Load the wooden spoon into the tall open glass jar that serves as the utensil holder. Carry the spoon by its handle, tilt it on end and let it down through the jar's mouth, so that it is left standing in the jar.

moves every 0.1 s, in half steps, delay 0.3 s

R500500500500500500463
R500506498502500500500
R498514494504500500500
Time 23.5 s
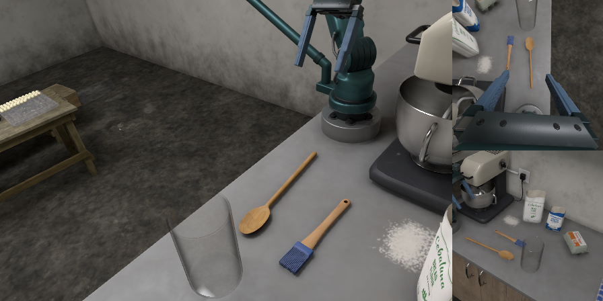C537 R535574405464582456431508572080

R497534488510500499500
R493556481514500497500
R486580473519498493500
R476600468523496492500
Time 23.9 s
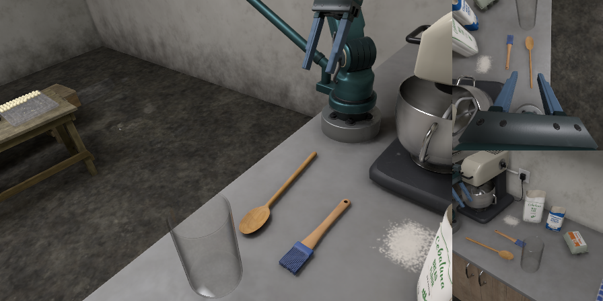C537 R535575404464583457431507572043

R468612468523494488500
R464620471521492485500
R462620475519490485500
R461620479517490487500
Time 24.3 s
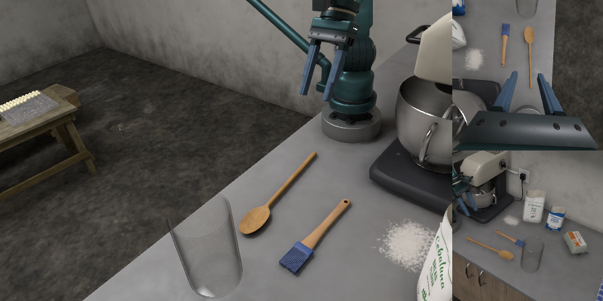C537 R532589400467589467430501571043

R465614484513490487500
R471604488511492489500
R479586490509492491500
R486570493507494492500
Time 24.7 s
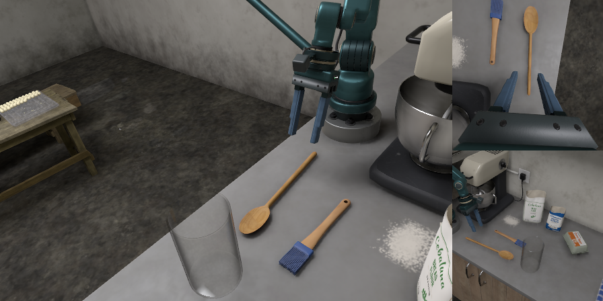C537 R525611395477595477426498568043

R492552495504494494500
R494536498
R498520498
hold
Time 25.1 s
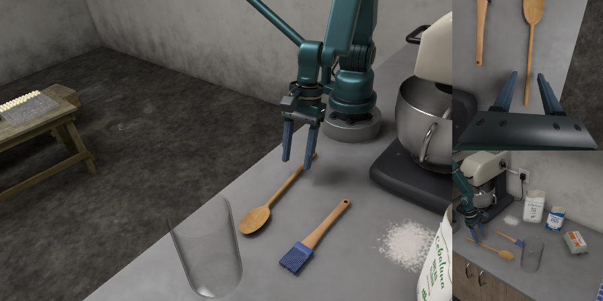C537 R522626394484597482423500564043

R500502500
hold
hold
R500502500
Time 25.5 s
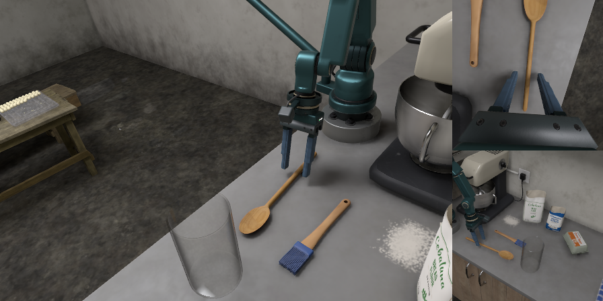C537 R522629394485597482423500563043

R500506500
R500510500
R500512502
R500512502
R498514502
R498514500
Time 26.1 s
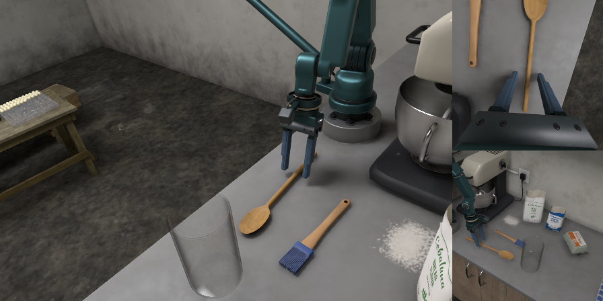C537 R521630394485597482423500563043

R500514500
R502512500
hold
hold
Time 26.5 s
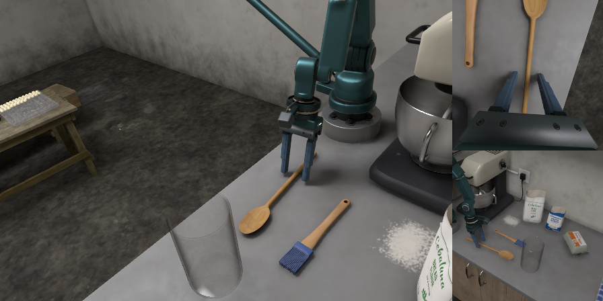C537 R521633394485597482423500563043

hold
R500500500500500500460
R500500500500500500460
R500500500500500500477
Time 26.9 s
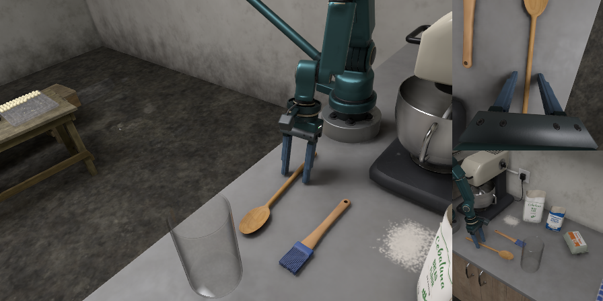C537 R521634394485597482423500563043

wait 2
R500496498500502500500
R498490496498506500500
R499478490496514500500
R499466482492522497500
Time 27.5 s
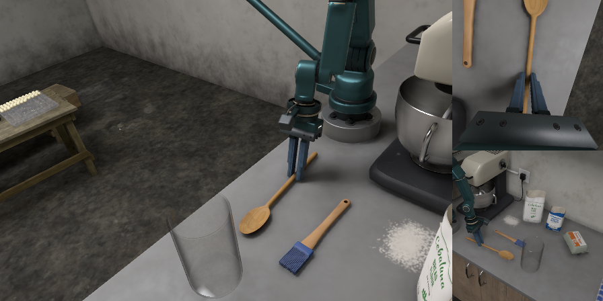C537 R521634394485597482423500563010

R500448472488532493500
R501434462483540487500
R501420452479546481500
R502412446476548474500
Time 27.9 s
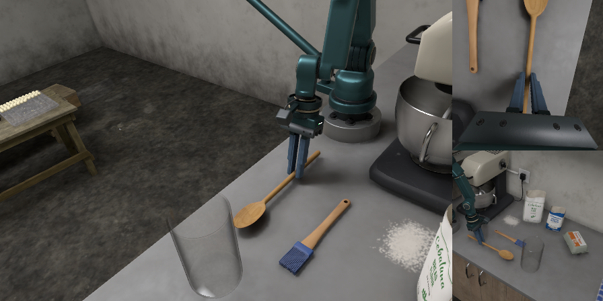C537 R521629391484597480431504572010

R500406444472546472500
R498404442470544470500
R496402442468542468500
R494402441468542466500
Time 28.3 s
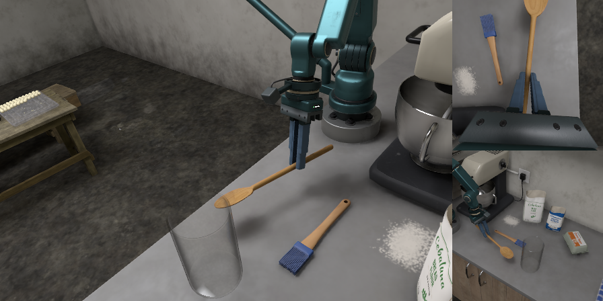C537 R521614382491595471456522587010

R492400441466540464500
R490400443466538464500
R488400443466536464500
R484400445467536462500
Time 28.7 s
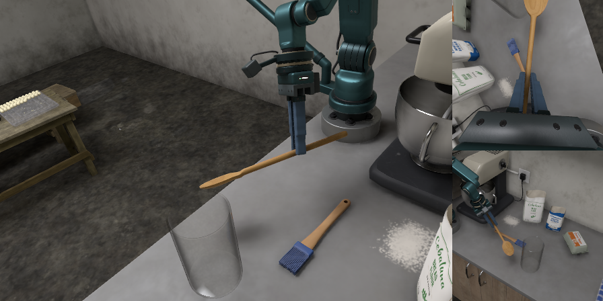C537 R521599373499590456482543589010

R480400446467534462500
R478400448465534459500
R476402448465532459500
R473404450465530457500
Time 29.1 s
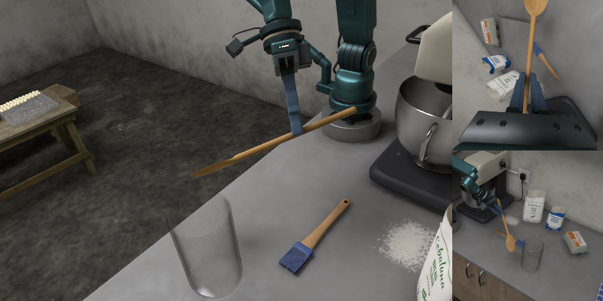C537 R518581364507579439513560579010

R469408450467530456500
R467412452467528454500
R463420453467528452500
R461426455467526450500
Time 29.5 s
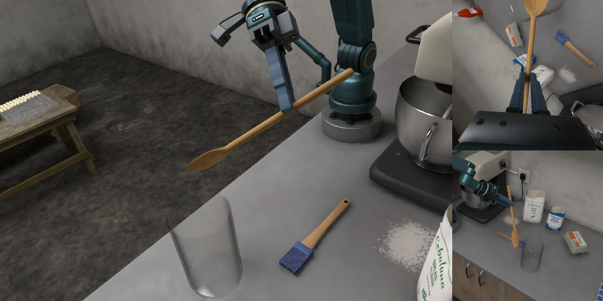C537 R513562354512560421547567558010

R459434457469524450500
R459444459473520452500
R464456465477518458500
R470466474480514465500
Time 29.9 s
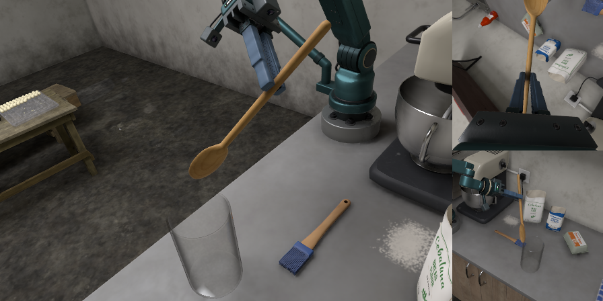C537 R508550346513542410571559538010

R477476480486510473500
R483484487491506481500
R490492493495504490500
R496496498
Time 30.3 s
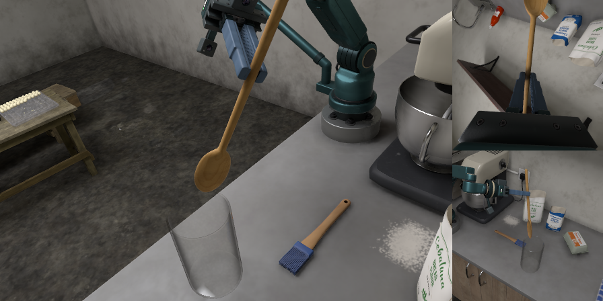C537 R502542341513526404587544523010

hold
hold
R496508498
R490518495
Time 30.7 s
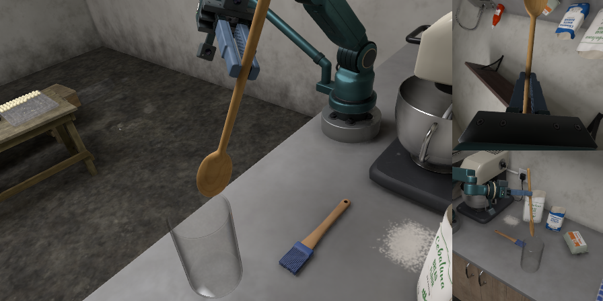C537 R500541339512522403590538520010

R480538493502500502500
R473558490
R467578488504500502500
R467592488506500500500
R469600488506500500500
